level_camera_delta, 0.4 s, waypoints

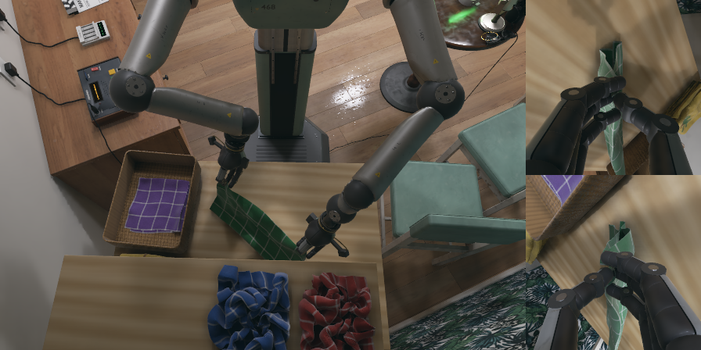R -148 1103 431, -25 90 -36, 52 44 73, 0, tips 0 -9 145, 23 -5 144, 0 7 148, -23 -4 144. L 100 1103 206, -33 91 -27, -71 -42 -56, 0, tips 0 9 144, 23 5 144, 0 -7 148, -23 4 144. Base. Camera 2008, -2 93 38, 100 3 0

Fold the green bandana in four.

R524525525499500501501t500510495i500500500m500489495r500499500 L524525526499500502500t500490496i500499500m500511495r500500500 B500500500
